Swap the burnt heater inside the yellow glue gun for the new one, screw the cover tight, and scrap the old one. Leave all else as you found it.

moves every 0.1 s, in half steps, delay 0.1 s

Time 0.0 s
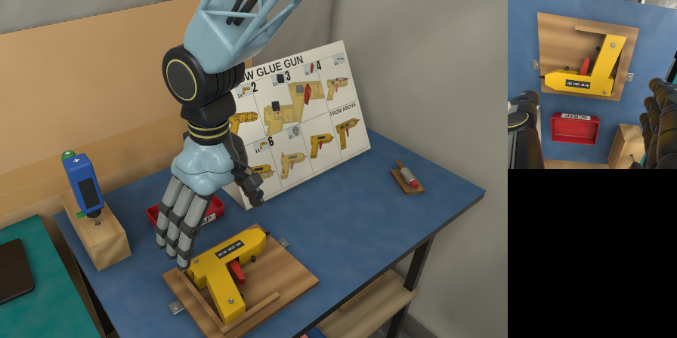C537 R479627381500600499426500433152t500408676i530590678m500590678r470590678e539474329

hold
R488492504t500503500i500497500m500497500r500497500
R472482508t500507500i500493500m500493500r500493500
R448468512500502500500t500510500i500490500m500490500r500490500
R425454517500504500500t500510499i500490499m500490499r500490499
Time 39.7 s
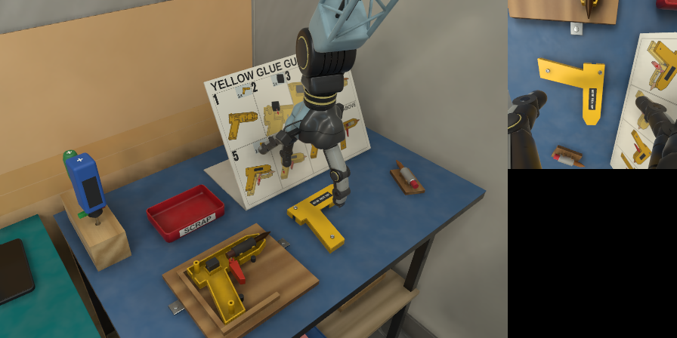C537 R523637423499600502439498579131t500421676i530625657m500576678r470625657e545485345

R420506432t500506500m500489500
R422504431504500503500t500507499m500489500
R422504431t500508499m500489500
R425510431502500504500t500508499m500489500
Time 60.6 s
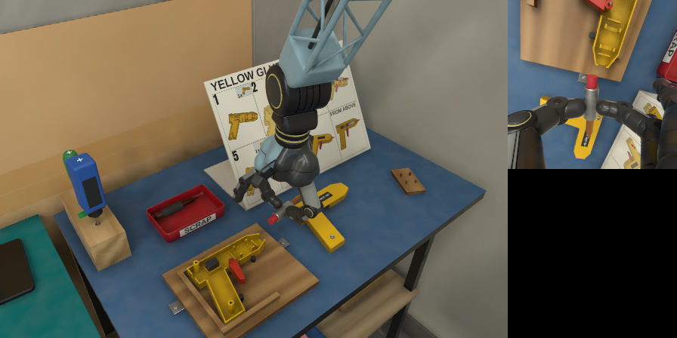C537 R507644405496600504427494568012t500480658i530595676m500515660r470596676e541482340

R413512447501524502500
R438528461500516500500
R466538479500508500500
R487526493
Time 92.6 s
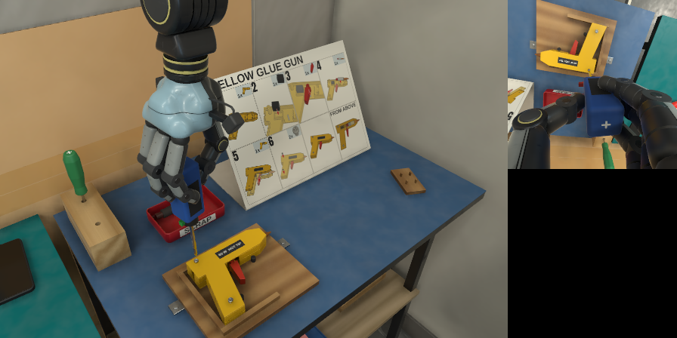C537 R470603382493600495431491428036t500479674i530516676m500538679r470515676e544468323

R555478430499510503500
R569488417499512503500
R566494419499510503500
R545514444499508503500
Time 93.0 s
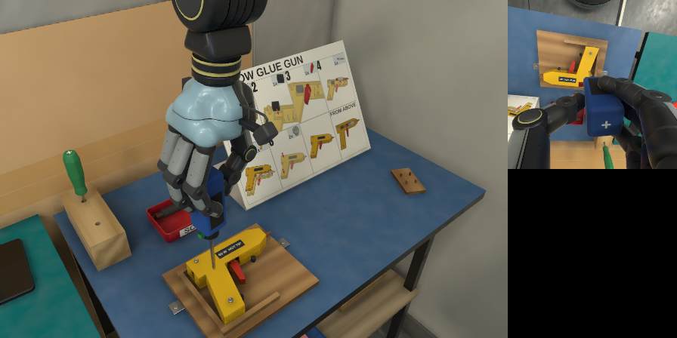C537 R482599368491599496426490433036t500479674i530516676m500538679r470515676e551460308

R523530472
R507526492497502499500
hold
Ri500496498m500475494r500500501
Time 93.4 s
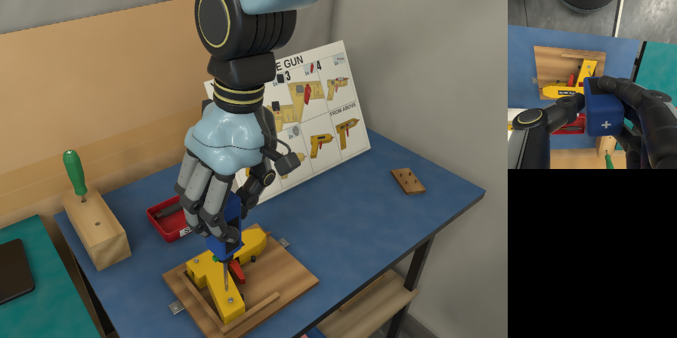C537 R486604362490599496424489436036t500479674i530516676m500538679r470515676e554457303

hold
hold
hold
R505502497498500501500
R508508498
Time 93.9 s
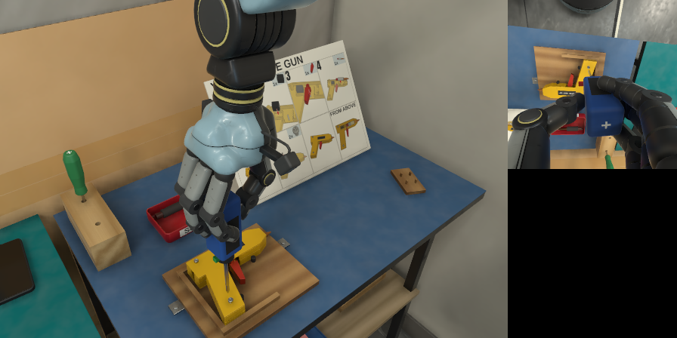C537 R486604362490599495424489436036t500479674i530515676m500538679r470515677e554457304

R508510498498500501500i500498499r500499499
R505508497
R504506498
R502506499
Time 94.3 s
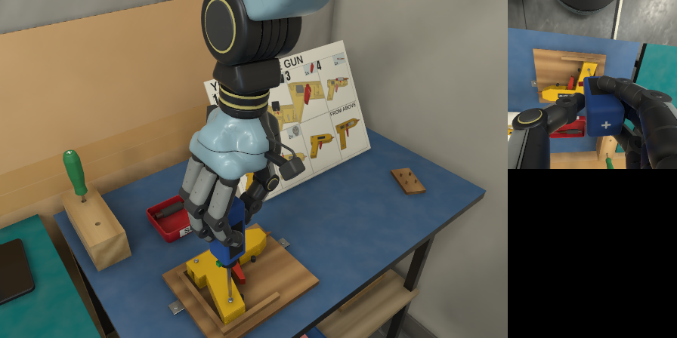C537 R487606361489599494424488436036t500479674i530516676m500538679r470515676e554458305

hold
hold
hold
R500502500
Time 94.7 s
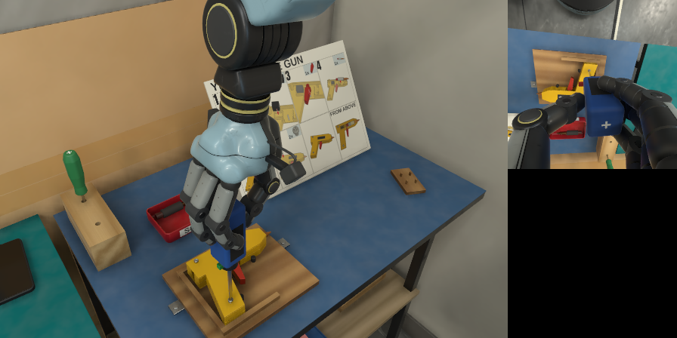C537 R488607361489599494424488436036t500479674i530516676m500538679r470515676e554458305

R500508500
R500510500
R500514500
R500518500
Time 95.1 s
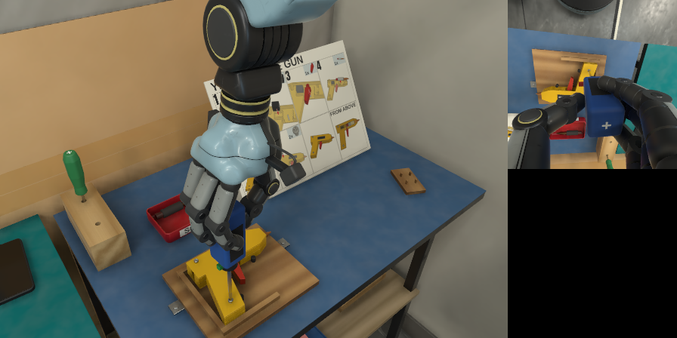C537 R488608361489599494424488436035t500480674i530516675m500538679r470515676e554458306

R502522499500500500500
Ri500497499m500477496r500496498
hold
hold
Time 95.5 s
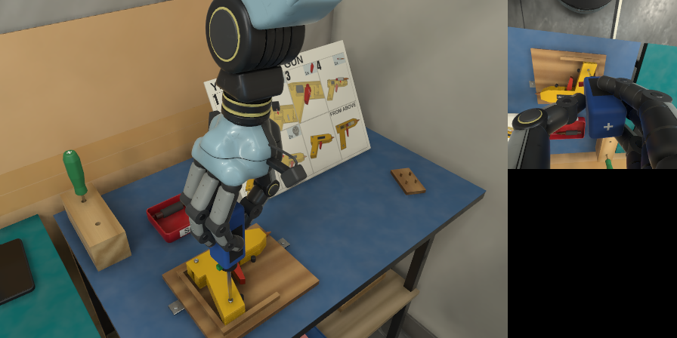C537 R488608361488599494424487436035t500481673i530515675m500539679r470516676e554459307

hold
hold
hold
hold
